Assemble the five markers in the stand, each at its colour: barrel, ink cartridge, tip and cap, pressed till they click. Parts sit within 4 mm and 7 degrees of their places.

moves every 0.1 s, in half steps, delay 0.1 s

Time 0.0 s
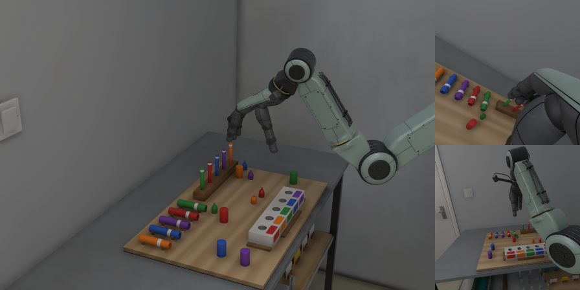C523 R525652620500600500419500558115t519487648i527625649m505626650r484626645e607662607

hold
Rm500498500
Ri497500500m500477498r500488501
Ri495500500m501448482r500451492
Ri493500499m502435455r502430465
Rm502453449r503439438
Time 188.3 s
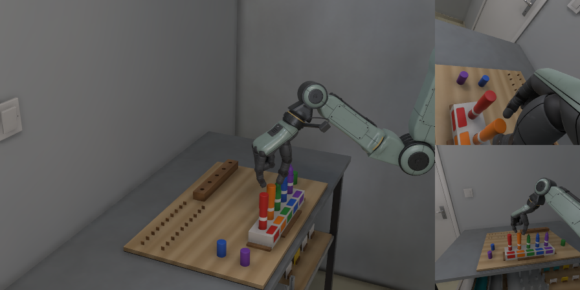C523 R539679617500600500406500465020t520529649i521583650m508553579r486550571e640665630

R522470567500516500500i499501500m500500507r500499506
R529500587500522500500m500500503r500499506
R533516597500524498500m500500503r500499504
R533518599502524498500m500500502
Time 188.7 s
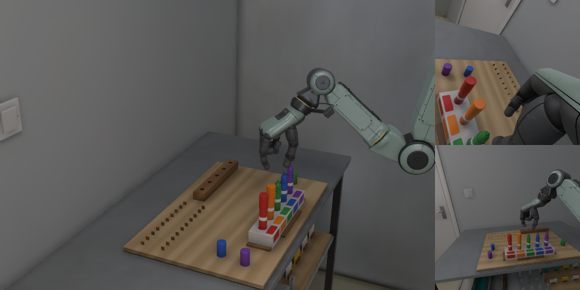C523 R545674633500600499402499478022t520527649i520585650m508552587r486549578e642666632

R531518597502524500500r500500501
R531518597502526500500
R533518597502526500500
R533518597502524500500
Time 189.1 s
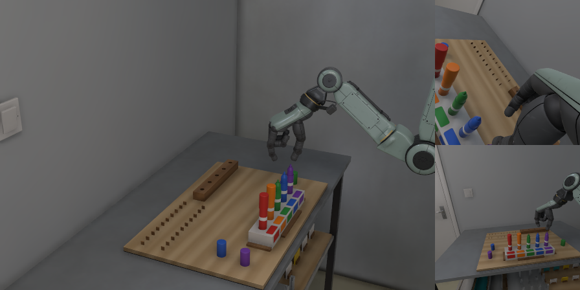C523 R552677655500600499400500497022t520527649i520585650m508552589r486549580e649666633

R531518599502524498500
R531518599502526498500
R531518597502526500500
R533524595502524500500
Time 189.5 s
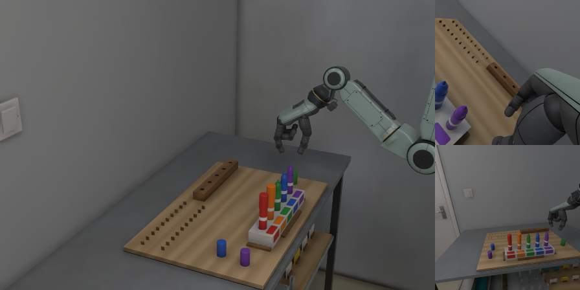C523 R560681676500600499401500516022t520527649i520585650m508552589r486549580e652667634

R529538583502526498500
R522554567502528498500
R513556542502522500500
R505548518502514500500
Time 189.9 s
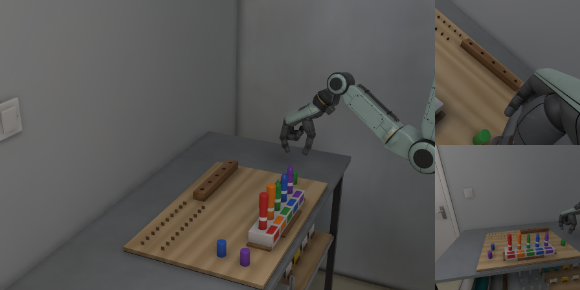C523 R566690693500600499406500535022t520527649i520585650m508552589r486549580e654667634

R502536504502510500500
R500522500502506500500
R500510500
hold
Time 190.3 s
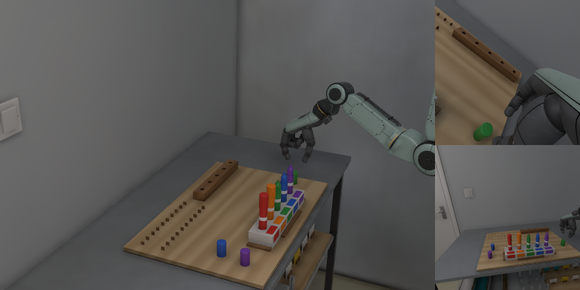C523 R566697694500600500409500541022t520527649i520585650m508552589r486549580e656667632

hold
hold
R496518494
R494538488
R496550488
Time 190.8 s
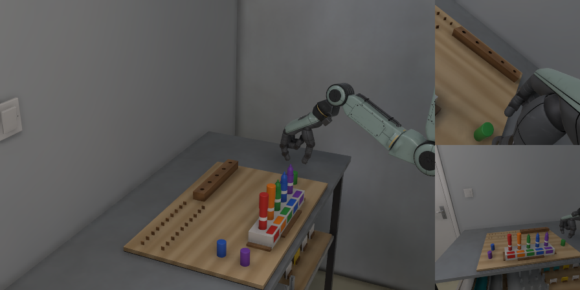C523 R566698693500600500409500541022t520527649i520585650m508552589r486549580e657667631

R496550494
R498540498
R500528500
R500514500
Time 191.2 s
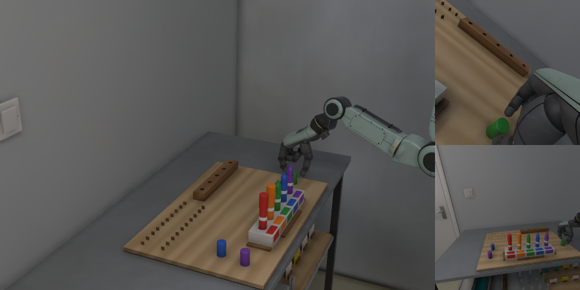C523 R565709692500600500409500541022t520527649i520585650m508552589r486549580e659667629

hold
hold
Rt500502500i500499500
Rt499506500i500495500
hold
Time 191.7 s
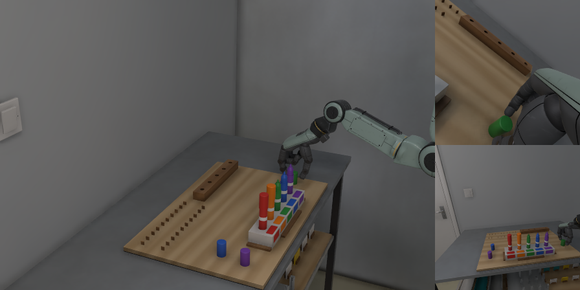C523 R565710692500600500409500541022t520527649i520585650m508552589r486549580e659667629

Rt499505500i500495500
Rt500505500i500495500
Ri501495500
Rt501504500i501495500
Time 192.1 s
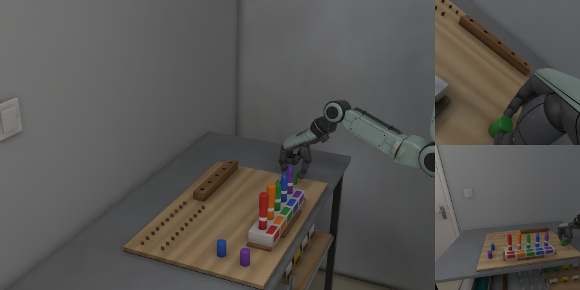C523 R565710692500600500409500541013t519534649i520580650m508552589r486549580e659667629

Rt500501500i500499500
Rt500505499i500495499m500500499r500500499
Rt501509497i501491497m500500496r500500496
R500498500t501512497i502489497
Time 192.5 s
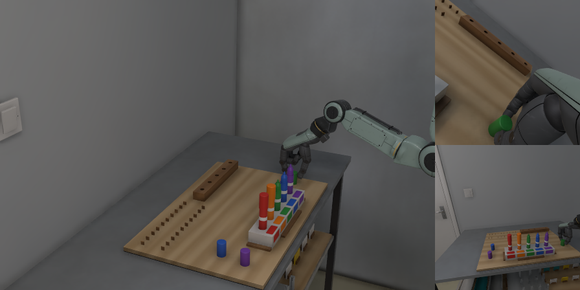C523 R565710692500600500409500541010t519536649i521577650m508552589r486549580e659667629

R500482500t501511497m500500496r500500496
R500460500t501512497i502489497m500500496r500500497
R500438500t501512497i501488497m500500496r500500497
R500422498t501513497m500500496r500501497
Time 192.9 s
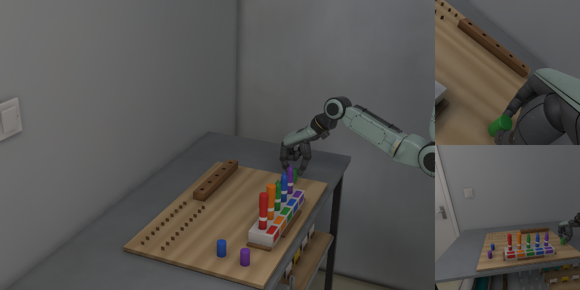C523 R565706692500600500409500541008t519537649i521576650m508552584r486549575e659667629

R498416494m500500496r500501497
R495416484m500500496r500501497
R489422464i502487496m500500497r500501497
R482432443m500501497r500501497
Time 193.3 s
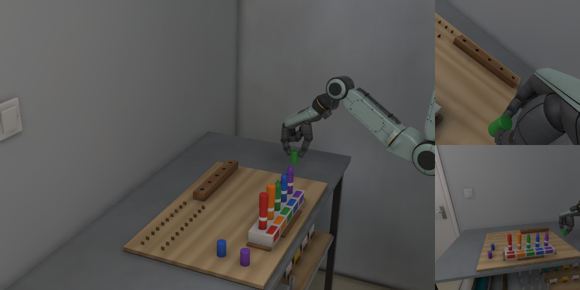C523 R565688690500600500409500541008t519538649i521576650m508552579r486550571e655667632

R477452425
R473466411
R471472405
R471476405
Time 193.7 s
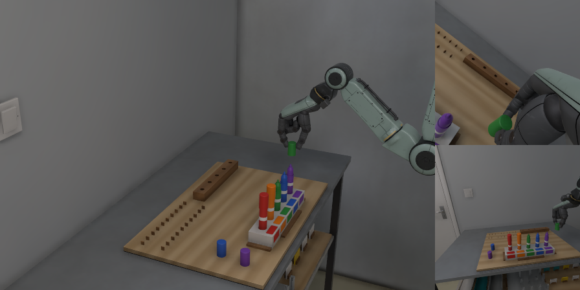C523 R560677674500600501409500541008t519537649i521576650m508553576r486551568e653667632

R471478407
R471478407
R473476405
R473478405
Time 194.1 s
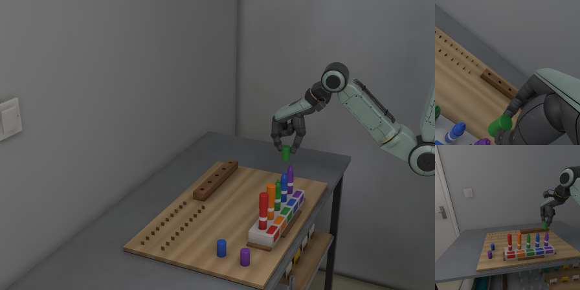C523 R553671653500600501409500541008t519537649i521576650m508553576r486551568e649667631

R473484409
R475494417
R482512445
R491528474
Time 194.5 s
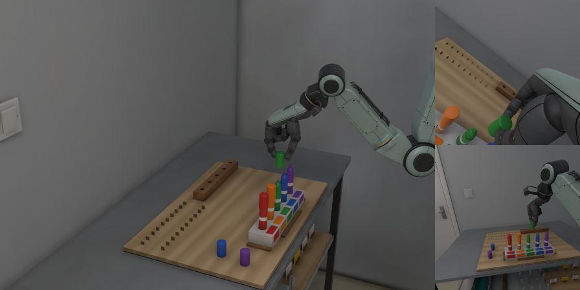C523 R546668633500600501409500541008t519537649i521576650m508553576r486551568e642666628

R498528492
R502520500
hold
R500502500
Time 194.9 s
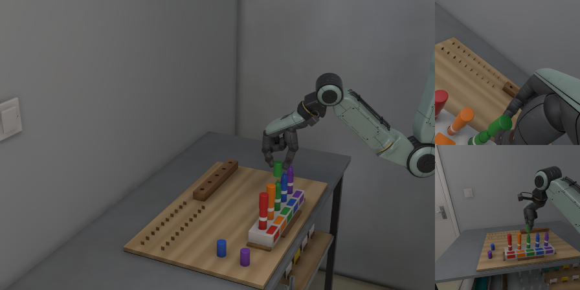C523 R545673630500600500409500541008t519537649i521576650m508553576r486551568e644666628

hold
hold
R502512502t502515496i502485496m500501500r500501500
R502524502t503522493i504479493
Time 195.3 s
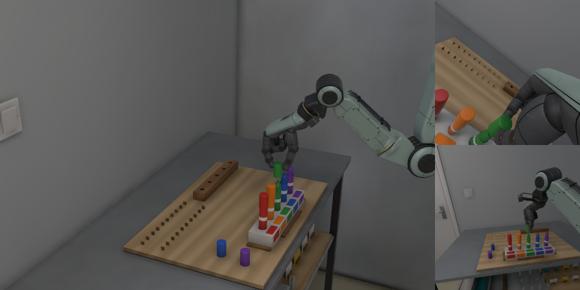C523 R545674630500600500409500541008t519537649i521576650m508553576r486551568e645666628

R502530500t503523492
R500530500t503524492i504477492
R500532500t502516495i502483495r500500499
R500532500t501510497i500489497
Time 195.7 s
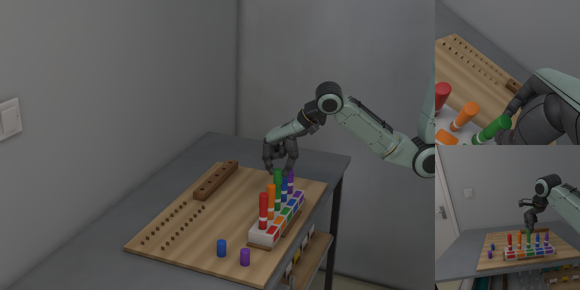C523 R546680630500600500409500541007t520539648i522576650m508554576r486552568e648666628

R502526500i501489497
R502518500
R500514500
R500516500t501513497i502487497
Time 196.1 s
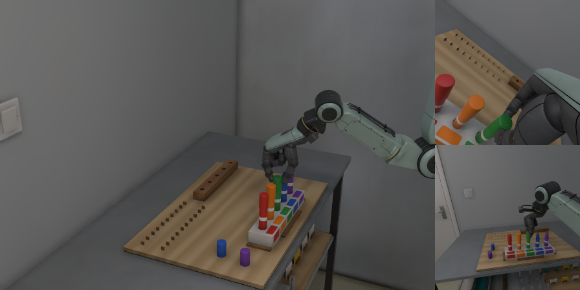C523 R546685630500600500409500541008t520538648i521576650m508554576r486552567e651667628

R500516500t502515496i503484496
R500512500t502518495i503482495
R502504500t502519494i503480493
R502496500t503522493i503478492
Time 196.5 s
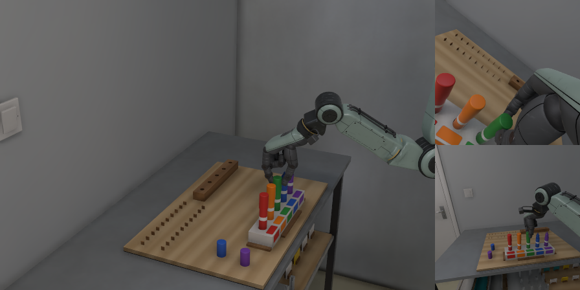C523 R545686630499600500409499541008t519538648i521575650m508554576r486552567e652667628

R500490500t503523493
R500486500t503520494i503481494
R500488500t502513496i502488496
Rt501510497i501490497
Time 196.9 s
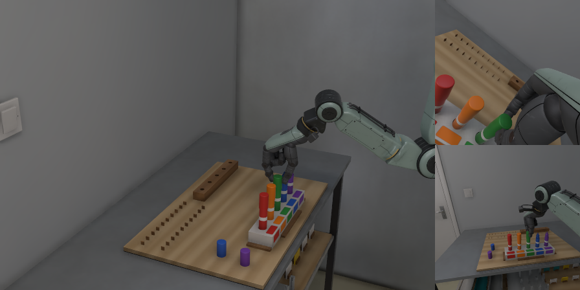C523 R546684630500600500409500541007t520538649i521575650m508554576r486552567e651667628

hold
hold
R500504500t501508498i501492498
R500508500t500503499i500497499
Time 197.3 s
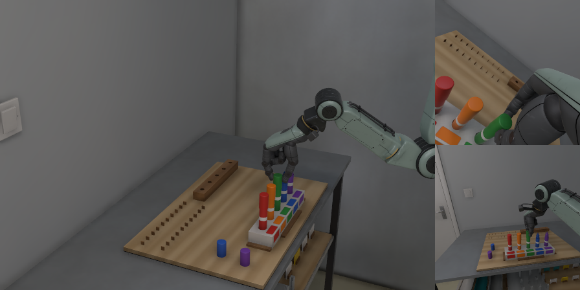C523 R546683630500600500409500541008t520538648i521575650m508554576r486552567e651667628

Rt500499500i500501500
hold
R500500500t500499500i500501500
R500496500t500499500
